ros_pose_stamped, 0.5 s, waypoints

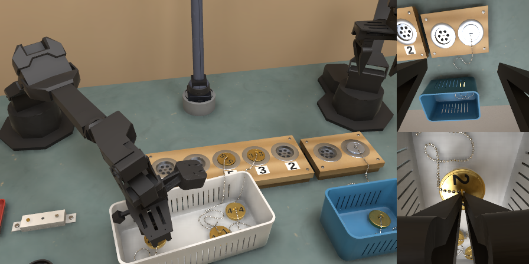R 497 -120 74, -9 12 -99, -94 -34 4, 1. L 257 368 260, 3 -4 -100, 7 100 -4, 66. Camera 912 -71 667, -76 6 -64, 8 100 0
right_pose: {position: {x: 0.4966, y: -0.1204, z: 0.0740}, orientation: {x: -0.816, y: 0.573, z: 0.073, w: 0.024}}
right_gripper: {position: 0.0013}
left_pose: {position: {x: 0.2572, y: 0.3675, z: 0.2597}, orientation: {x: 0.035, y: 0.999, z: -0.020, w: 0.016}}
left_gripper: {position: 0.0660}

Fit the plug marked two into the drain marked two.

right_pose: {position: {x: 0.4229, y: 0.0383, z: 0.1467}, orientation: {x: -0.710, y: 0.672, z: 0.087, w: 0.193}}
right_gripper: {position: 0.0002}
left_pose: {position: {x: 0.2572, y: 0.3676, z: 0.2597}, orientation: {x: 0.035, y: 0.999, z: -0.020, w: 0.016}}
